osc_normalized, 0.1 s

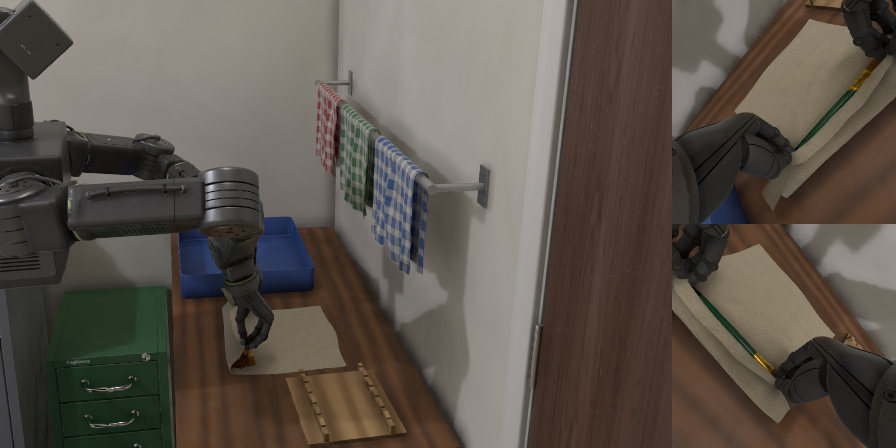R 429 -37 47, -38 -2 -93, 92 4 -38, 0, tips 13 40 102, 18 48 105, 4 45 104, -11 42 102, -24 44 92. L 443 139 46, -36 7 -93, -91 17 37, 0, tips 13 -43 100, 19 -49 105, 4 -47 105, -10 -41 102, -24 -43 92. Base. Camera 205 -1436 781, 26 91 -33, 96 -27 2

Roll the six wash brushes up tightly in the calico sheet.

[0.006, -0.001, -0.001, 0.000, 0.000, 0.000, 1.00, 0.000, 0.000, 0.000, 0.000, 0.000, 0.000, 0.000, 0.000, 0.000, 0.000, 0.000, 0.000, 0.000, 0.000, 0.000, 0.003, -0.002, 0.001, -0.002, 0.008, 0.000, 1.00, 0.000, 0.000, 0.000, 0.000, 0.000, 0.000, 0.000, 0.000, 0.000, 0.000, 0.000, 0.000, 0.000, 0.000, 0.000, 0.000, 0.000, 0.000]
